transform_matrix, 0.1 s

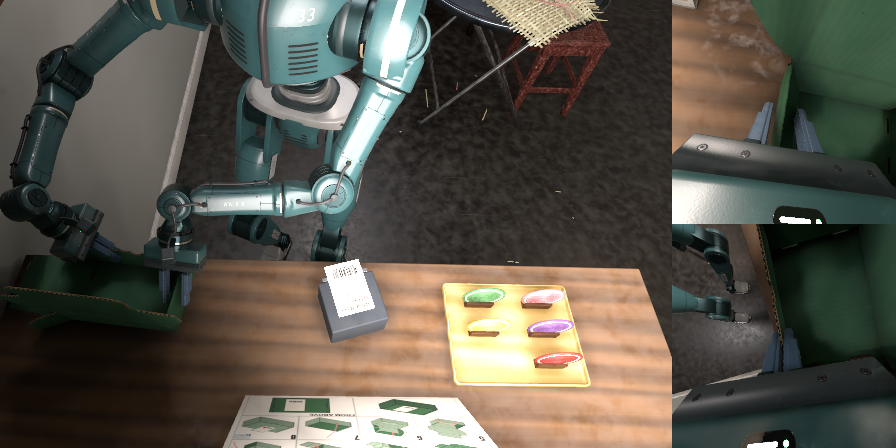R 473 -252 45, -9 45 -89, 98 20 0, 3. L 520 -82 47, 63 11 -77, 18 -98 1, 31. Base. Camera 755 301 939, -50 -12 -86, -30 95 5
right matrix: -0.181 0.979 -0.089 0.473 0.872 0.201 0.447 -0.252 0.455 0.003 -0.890 0.045; gripper: 0.003
left matrix: 0.752 0.181 0.633 0.520 0.144 -0.983 0.110 -0.082 0.643 0.008 -0.766 0.047; gripper: 0.031
base: 0.000 0.000 0.000

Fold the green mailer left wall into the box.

right matrix: -0.182 0.978 -0.102 0.471 0.875 0.209 0.437 -0.252 0.448 -0.010 -0.894 0.040; gripper: 0.000
left matrix: 0.752 0.193 0.631 0.520 0.144 -0.981 0.129 -0.074 0.644 -0.006 -0.765 0.039; gripper: 0.009
